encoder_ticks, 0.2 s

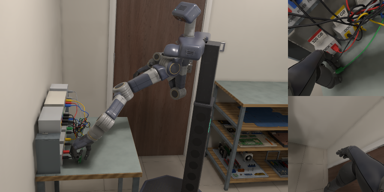R joints 27 5 -3 128 14 -98 -17, 390 -278 134, 0 0 -100, 100 0 0, 96, tips 15 -12 123, 21 106 124, 4 106 125, -13 107 122, -28 104 102. L joints 42 62 79 52 -24 -75 -83, 375 679 30, 1 -3 -100, -96 -29 0, 24, tips 15 -28 124, 24 -66 125, 6 -67 125, -10 -41 66, -21 -39 60. Torso joints 661. Base. Camera -224 1760 834, 26 -90 -36, -95 -30 8
2354,2106,2009,3505,2212,932,1857,96,15,-12,123,21,106,124,4,106,125,-13,107,122,-28,104,102,2520,2754,2950,2634,1773,1189,1101,24,15,-28,124,24,-66,125,6,-67,125,-10,-41,66,-21,-39,60,661,0,0,2048

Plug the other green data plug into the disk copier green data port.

2353,2106,2009,3505,2212,932,1857,96,15,-12,123,21,106,124,4,106,125,-13,107,122,-28,104,102,2522,2747,2952,2630,1779,1197,1096,24,15,-27,124,24,-66,125,6,-67,125,-10,-41,66,-21,-39,60,661,0,0,2048
